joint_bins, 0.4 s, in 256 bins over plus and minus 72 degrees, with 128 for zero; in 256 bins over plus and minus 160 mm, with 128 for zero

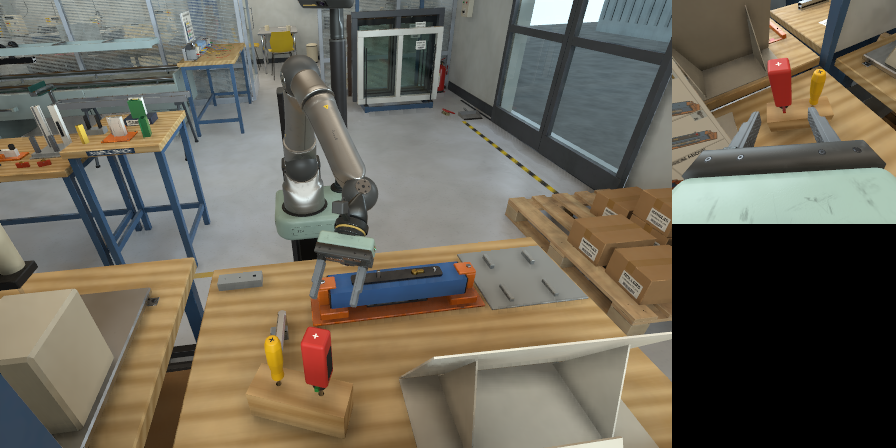R joints -3 27 13 100 -92 36 -70, 713 38 215, 77 -36 -52, -42 -91 0, 68. Torso joints 482. Base. Camera 1235 -1 716, -83 8 -54, 12 99 -4

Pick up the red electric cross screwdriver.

136 136 132 108 151 124 96 157 128 128 128 128
